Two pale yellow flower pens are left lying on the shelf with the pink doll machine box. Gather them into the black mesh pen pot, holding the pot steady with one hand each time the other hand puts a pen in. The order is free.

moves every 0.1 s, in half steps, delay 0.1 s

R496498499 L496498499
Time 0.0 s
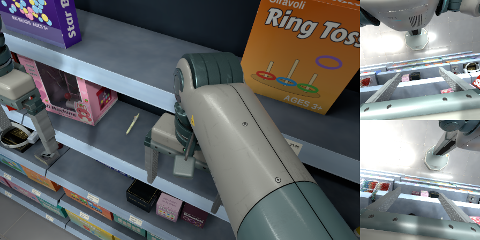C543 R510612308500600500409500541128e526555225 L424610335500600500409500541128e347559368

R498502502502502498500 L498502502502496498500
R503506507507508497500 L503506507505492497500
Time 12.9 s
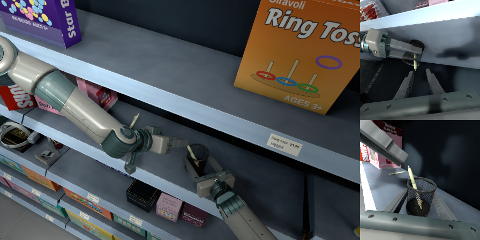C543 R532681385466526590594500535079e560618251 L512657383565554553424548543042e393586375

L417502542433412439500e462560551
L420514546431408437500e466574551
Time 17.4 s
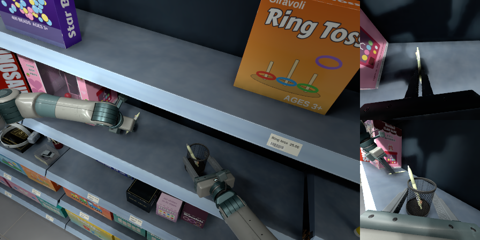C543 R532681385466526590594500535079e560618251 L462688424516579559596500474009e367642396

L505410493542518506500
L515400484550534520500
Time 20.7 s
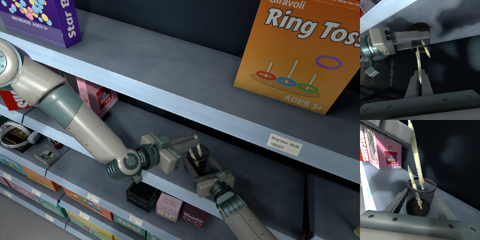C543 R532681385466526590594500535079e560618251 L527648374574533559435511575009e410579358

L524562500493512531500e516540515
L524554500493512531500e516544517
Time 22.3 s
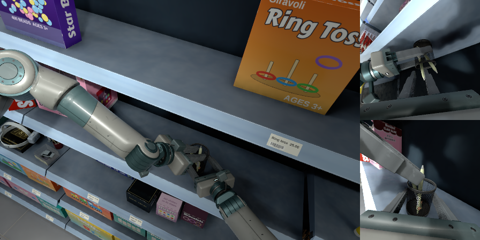C543 R532681385466526590594500535087e560618251 L531661372569554548442500582028e412586361

R496498497 L445486465500498500503
R497494495 L440482458
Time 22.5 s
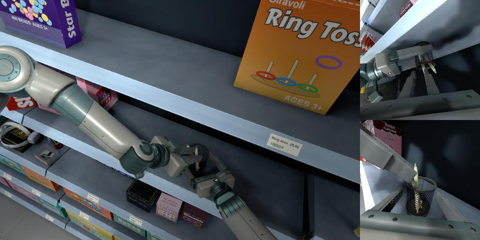C543 R532681385466526590594500535112e560618252 L527660370568554549442500582031e410583361

R500492490 L436482454500500500512
R504490476 L434482453
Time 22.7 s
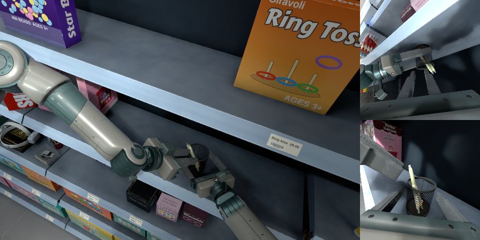C543 R532681384466526590594500535112e560618251 L522659366568554549442500581043e407580361

R510486459 L436484454500500500513
R517484444 L440486458
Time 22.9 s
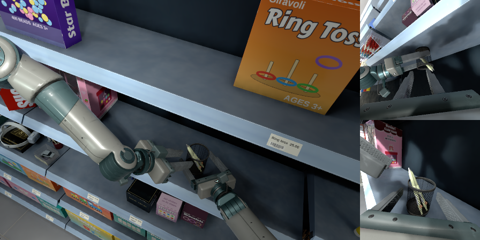C543 R533680381466526590594500535112e560617248 L517658362569554549442500582056e405578362

R523478433 L445486461500500500512e481474493
R524478427e495472441 L453488466
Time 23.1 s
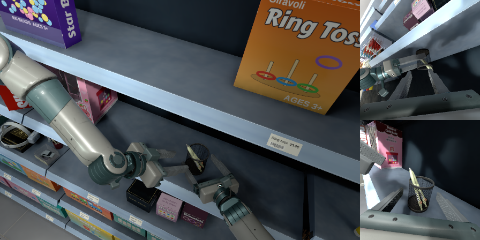C543 R535679376466526590594500535112e560616242 L512657359569554549442500581068e402576361

R524476427e493472440 L462490474
R523478431 L472492484
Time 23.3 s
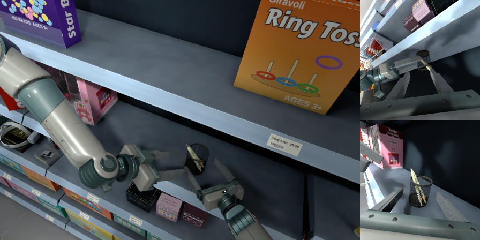C543 R537677369466526591594500535112e560613236 L509656356569554549442500582068e401573361

R519480440
R515486454 L492498497
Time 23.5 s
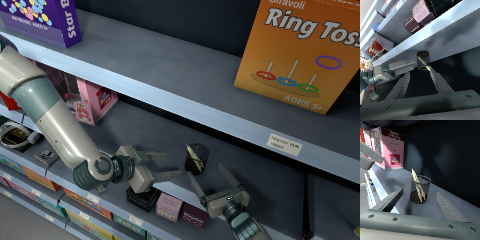C543 R539675364466526591594500535112e559612231 L507655355569554549442500582068e400573361

R509490467 L496498497500500500503
R503494480
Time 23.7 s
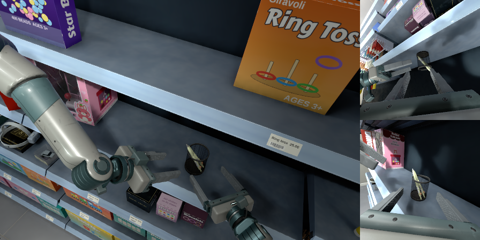C543 R541674361466526590594500535112e559611228 L507655355569554549442500581069e400573361

hold
hold
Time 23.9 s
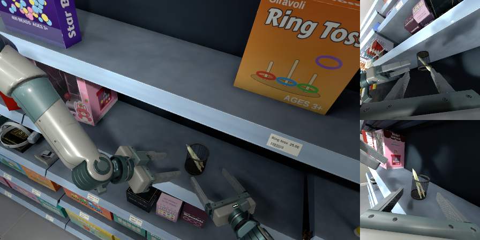C543 R541674360466526590594500535112e559611227 L507655355569554549442500581071e400573361

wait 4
R496496497
R496494497 L496498499
hold
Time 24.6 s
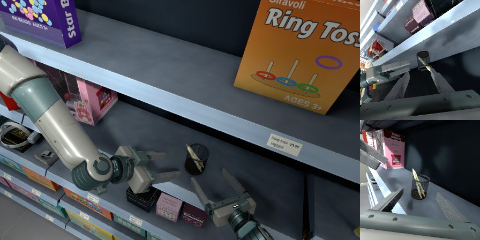C543 R541674360466526590594500535112e558611226 L507655355569554549442500582071e400573360

hold
hold
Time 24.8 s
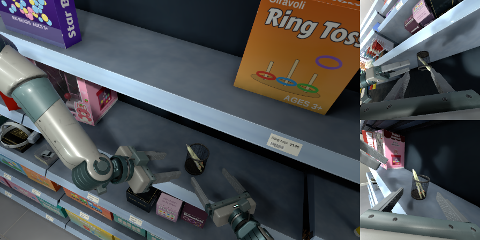C543 R541674360466526590594500535112e558611226 L507655355569554549442500582071e400573361

hold
hold
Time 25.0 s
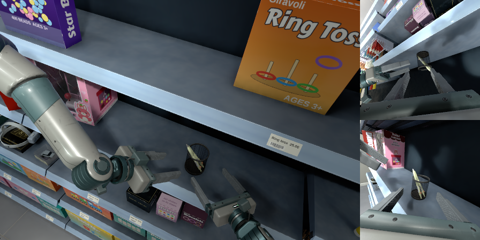C543 R541674360466526590594500535112e558611226 L507655355569554549442500582071e400573361

hold
hold
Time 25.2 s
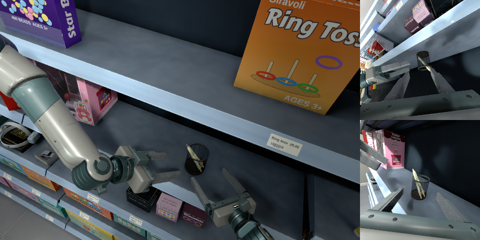C543 R541674360466526590594500535112e558611226 L507655355569554549442500581071e400573361

hold
hold
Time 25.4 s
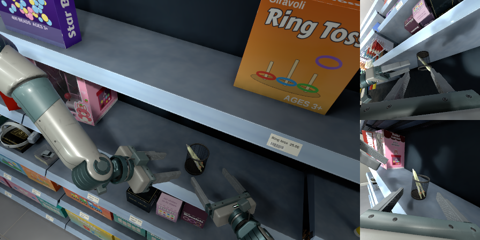C543 R541674360466526590594500535112e558611226 L507655355569554549442500581071e400573361

hold
hold
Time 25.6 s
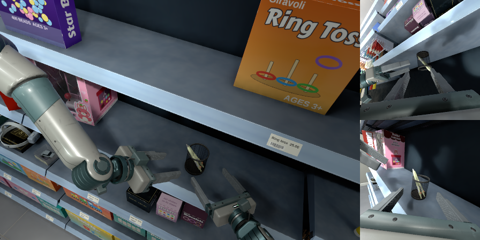C543 R541674360466526590594500535112e558611226 L507655355569554549442500581071e400573361

done
